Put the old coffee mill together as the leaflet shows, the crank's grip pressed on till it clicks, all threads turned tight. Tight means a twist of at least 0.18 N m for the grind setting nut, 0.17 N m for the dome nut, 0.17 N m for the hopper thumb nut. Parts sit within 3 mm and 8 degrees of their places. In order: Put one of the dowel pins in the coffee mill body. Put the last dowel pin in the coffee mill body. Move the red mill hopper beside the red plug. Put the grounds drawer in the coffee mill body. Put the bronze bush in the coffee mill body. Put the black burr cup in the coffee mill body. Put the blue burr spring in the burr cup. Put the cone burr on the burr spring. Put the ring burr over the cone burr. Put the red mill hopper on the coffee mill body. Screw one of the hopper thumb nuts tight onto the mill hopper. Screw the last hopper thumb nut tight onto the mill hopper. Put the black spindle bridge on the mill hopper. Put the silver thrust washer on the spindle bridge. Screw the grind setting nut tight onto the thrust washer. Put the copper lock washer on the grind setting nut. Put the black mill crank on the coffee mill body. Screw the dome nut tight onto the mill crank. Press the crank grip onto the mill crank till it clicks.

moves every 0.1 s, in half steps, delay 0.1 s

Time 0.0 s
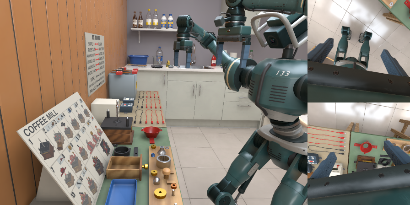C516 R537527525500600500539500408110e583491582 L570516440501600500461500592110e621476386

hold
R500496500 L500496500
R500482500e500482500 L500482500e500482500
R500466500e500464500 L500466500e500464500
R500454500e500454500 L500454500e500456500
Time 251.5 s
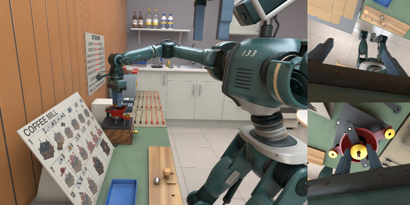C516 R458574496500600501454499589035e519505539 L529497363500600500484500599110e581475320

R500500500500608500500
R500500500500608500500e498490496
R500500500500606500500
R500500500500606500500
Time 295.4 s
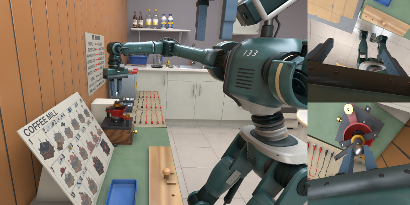C516 R456562498500600501427501431023e520504539 L530497363500600500484500599110e583475320

hold
hold
R501500497
hold
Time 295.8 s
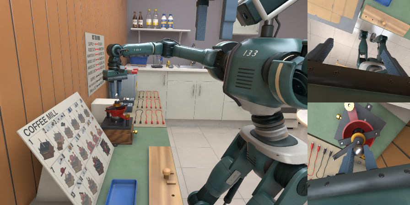C516 R456563499500600501428501430023e520504538 L530497363500600500484500599110e583475320

R503502497
R504506494
R504508494
R504508494
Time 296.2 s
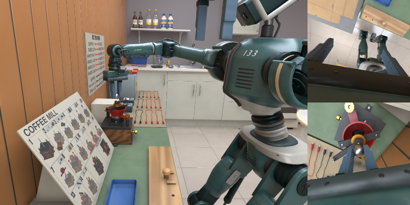C516 R457564498500600501428501430023e520505539 L530497363500600500484500599110e583475320

R504508494
R505508496
R503510497
R502512499e500500500
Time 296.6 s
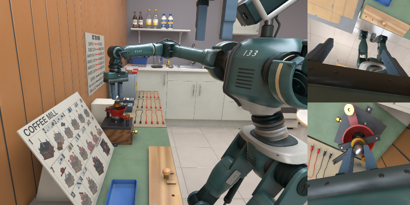C516 R458566497500600501428501430023e520505539 L530497363500600500484500599110e583475320

R500512500e499496498
R500510500
R500500500
hold
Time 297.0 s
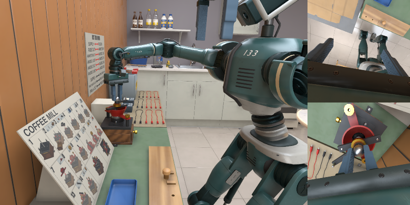C516 R458567497500600501428501430023e520505538 L530497363500600500484500599110e583475320

hold
hold
hold
hold
R499500498500546500500
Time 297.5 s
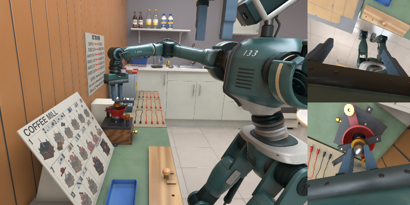C516 R458567497500600501428501430023e520505538 L530496363500600500484500599110e583474320

R501500497500592500500
R501500497500608500500
R501500497500608500500
R501500497500610500500
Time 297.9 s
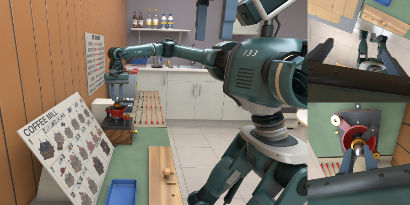C516 R458567497500600501400500498023e520504539 L530496363500600500484500599110e583474320

R501500497500606500500
R501500497500580500500
R501500497500552500500e502492499
R501500497501540502500
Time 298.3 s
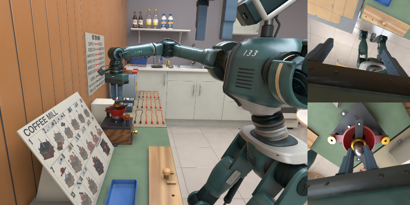C516 R458567497500600501417500555023e520503538 L530497363500600500484500599110e583475320

R501500497500536500500
R501500497500536500500
R501500497500542500500
R500500496498566501500
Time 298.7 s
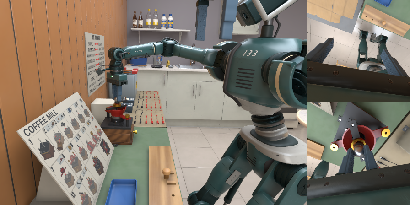C516 R458567497500600502437499577023e520503538 L530496363500600500484500599110e583475320

R500500496500594500500
R500500496500606500500e498490494
R498500496500610500500
R498500496501608502500
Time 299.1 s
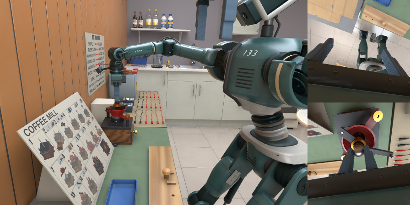C516 R458567496501600502518498598023e520502538 L530496363500600500484500599110e583474320

R498500496501608502500
R498500496500610500500
R498500496500606500500e500490496
R498500496500578500500
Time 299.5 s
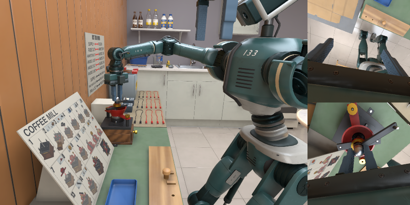C516 R458567496501600502582499557023e520500537 L530496363500600500484500599110e583474320

R498500496500552500500
R498500496500540500500
R499500498500536500500
R499500498500534500500
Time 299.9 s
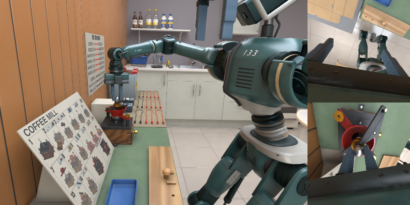C516 R458567496501600502594499533023e520500537 L530496363500600500484500599110e583474320

R499500498500540500500
R497500499500568500500
R497500499500594500500e500488494
R497500499501606502500
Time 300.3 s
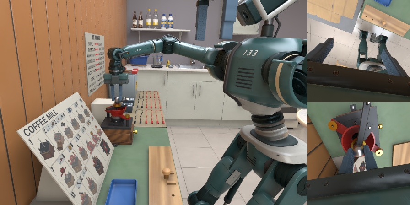C516 R458567496501600501599499484023e520498536 L530496363500600500484500599110e583474320

R497500499501602502510
R497500499500564500508
R498500501500522500500
hold
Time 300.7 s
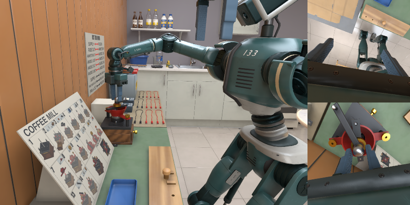C516 R457567496501600501580500440031e520497535 L530497363500600500484500599110e583474320

R500500500500492500500
R502500499500454500500
R503500501500414500500
R503500501500396500500
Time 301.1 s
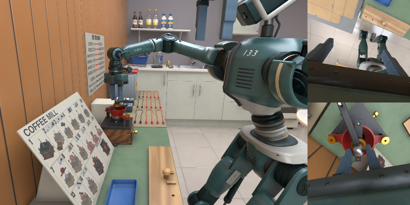C516 R458567496501600502595500470031e520498536 L530497363500600500484500599110e583474320

R501502502500392500500
R500502500500390500500e501504502
R500500500500392500500
R500498500500392500500
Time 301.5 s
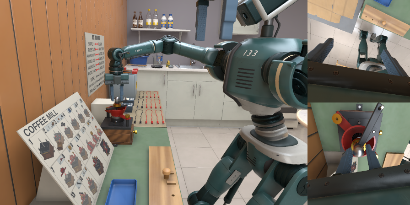C516 R458567496500600502587499549031e520500537 L530497363500600500484500599110e583475320

R500500500499390498500
R500502500500392500500
R498500501500392500500e501502502
R500498500500390500500
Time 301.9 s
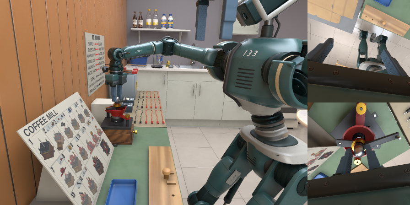C516 R458567496500600502524498597031e520502538 L530496363500600500484500599110e583474320

R500500500500392500500
R500502500500392500500
R500500500500390500500
R500500500500392500500e501502502
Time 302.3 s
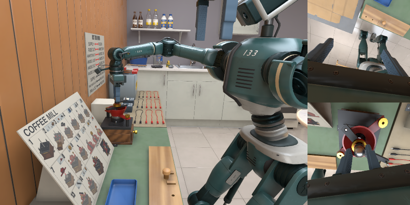C516 R458567496500600501445499583031e520503538 L530497363500600500484500599110e583474320

R500500500500392500500
R500500500500392500500
R500502500500392500500
R499500498500390500500
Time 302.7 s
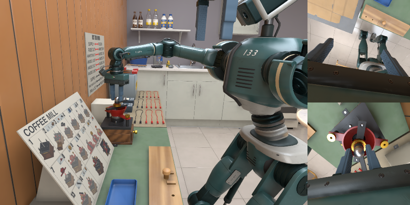C516 R458567496499600501401499517031e520505539 L530497363500600500484500599110e583474320

R500500500500390500500e500500500
R500500500499392498500
R500498500500392500500
R500500500500392500500
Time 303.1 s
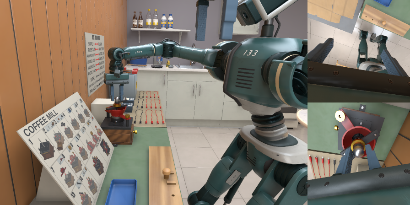C516 R458567496500600500427500431031e520505539 L530497363500600500484500599110e583474320

R500500500500392500500
R500500500500390500500e500502500
R500500500500392500500
R500500500500392500500
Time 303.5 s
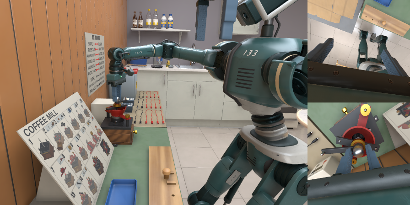C516 R458567496500600500491500400031e520506539 L530497363500600500484500599110e583474320

R500500500500398500500
R500500500500436500500
R500500500
hold
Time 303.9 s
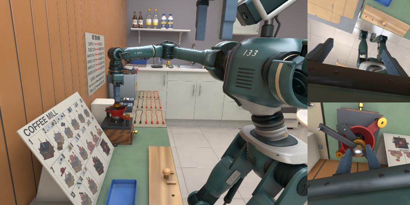C516 R458567496500600500539500408031e520507539 L530496363500600500484500599110e583474320

R500500500502500499469
hold
R500500500
hold
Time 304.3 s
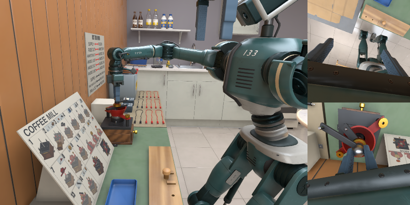C516 R458567496501600501539501408023e520507539 L530496363500600500484500599110e583474320

hold
hold
R501500497498546501500e500494500
R501500497498592501500
R501500497500608500500
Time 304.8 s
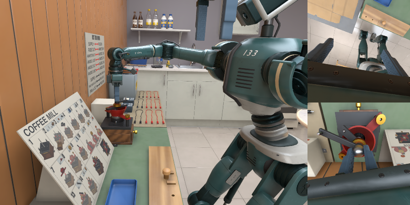C516 R458567496500600501506501400023e520506539 L530497363500600500484500599110e583474320

R501500497500608500500
R501500497498608501500e500494500
R501500497500608500500
R501500497500610500500
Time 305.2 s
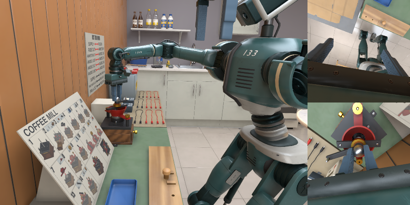C516 R458567497500600501432501427023e520506539 L530496363500600500484500599110e583474320

R500500496498610501500
R500500496498610501500e502488499
R500500496500608500500
R498500496500608500500
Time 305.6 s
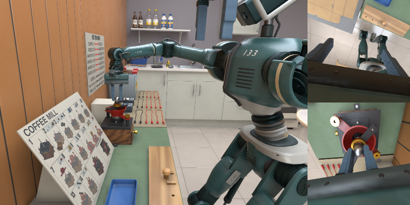C516 R458567497500600501400500501023e520504538 L530496363500600500484500599110e583474320

R498500496499610503500
R498500496499610503500
R498500496500608500500
R498500496500608500500
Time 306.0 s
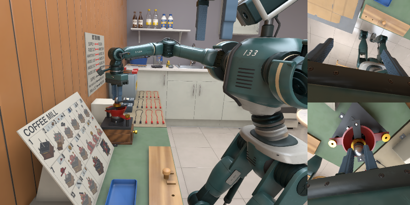C516 R458567497501600502440499580023e520504538 L530496363500600500484500599110e583474320

R498500496501608502500e501490497
R498500496501608502500
R498500496501610502500
R497500499501610502500
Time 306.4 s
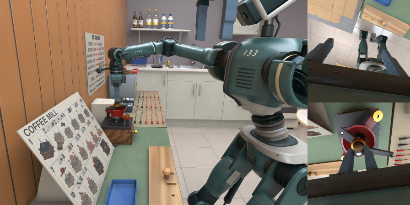C516 R458567496500600502508498600023e520502538 L530496363500600500484500599110e583474320

R497500499500608500500e500490496
R497500499500610500500
R497500499501610502500
R497500499501610502500
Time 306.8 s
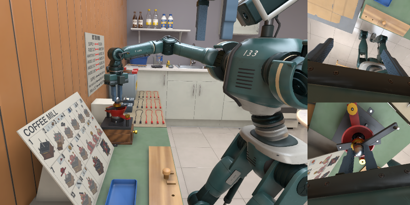C516 R458567496501600502578498562023e520500537 L530496363500600500484500599110e583475320

R499500498500610500500
R499500498500610500500e500488496
R499500498500608500500
R500500500500608500500
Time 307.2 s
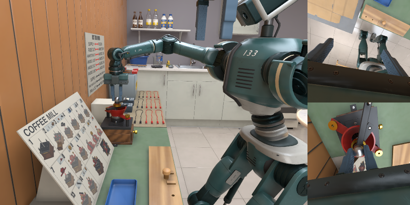C516 R458567496501600501599499485023e520499536 L530496363500600500484500599110e583474320

R500500500500602500510
R500500500501564502508
R500500500
R500500500500504500500
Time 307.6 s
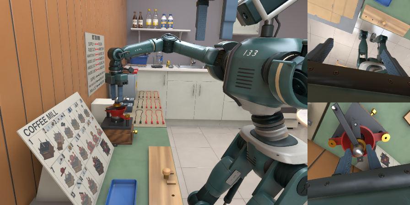C516 R458567496500600501580501440031e520498536 L530497363500600500484500599110e583474320

R500500500500492500500
R500500500500454500500
R501500502500414500500
R501500502499394498500e498506501
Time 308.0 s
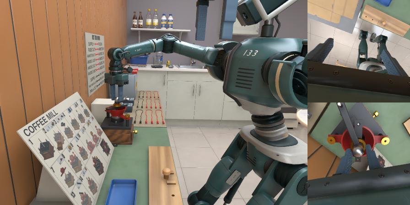C516 R458567496500600501595500469031e520499537 L530497363500600500484500599110e583474320

R500502500500390500500
R499500498500392500500
R500500500500392500500
R500500500500392500500
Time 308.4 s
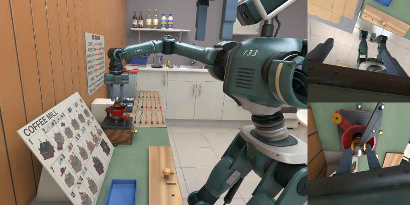C516 R458567496501600501587499549031e520501537 L530497363500600500484500599110e583474320

R500500500500392500500e500500500
R500500500500392500500
R500500500500392500500
R500500500500390500500
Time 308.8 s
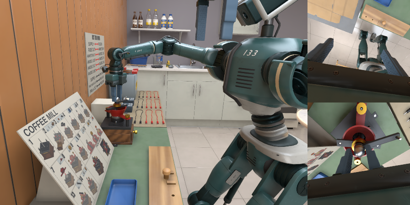C516 R458567496500600502514498599031e520502537 L530497363500600500484500599110e583474320

R498500501500390500500
R500500500500390500500
R500500500500392500500e501502502
R500500500500392500500
